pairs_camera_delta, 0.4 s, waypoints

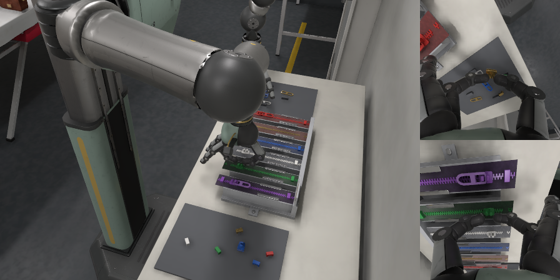R 79 61 972, 4 75 66, -95 -18 27, 12, tips 0 -18 129, 23 94 136, 0 13 131, -23 94 136. L 130 -180 1226, 1 76 65, -54 -54 64, 6, tips 0 15 129, 23 -92 137, 0 -9 131, -23 -94 136. Base. Camera 761, 0 -74 -67

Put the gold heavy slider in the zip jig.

R: position x=-1 y=-1 z=-6 rotation rx=+0.4 ry=-1.3 rz=-1.0 grip=+14 thumb thumb_x=+0 thumb_y=-6 thumb_z=+0 index index_x=+0 index_y=+8 index_z=-6 middle middle_x=+0 middle_y=+9 middle_z=+0 ring ring_x=+0 ring_y=+8 ring_z=-6 | L: position x=-4 y=-8 z=-25 rotation rx=+0.4 ry=+7.7 rz=+7.2 grip=-6 thumb thumb_x=+0 thumb_y=-2 thumb_z=-1 index index_x=+0 index_y=+0 index_z=+0 middle middle_x=+0 middle_y=+3 middle_z=-2 ring ring_x=+0 ring_y=+2 ring_z=+1 | base forward=+0 left=+0 turn_left=+0.0
